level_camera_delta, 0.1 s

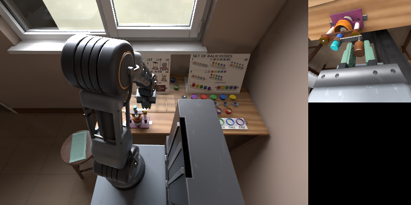R -42 594 410, -4 100 0, 100 4 -1, 24. Base. Head -89 54. Camera 1547, 0 81 58, 100 0 0

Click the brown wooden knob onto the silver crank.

R499504500500501500490 B500500500
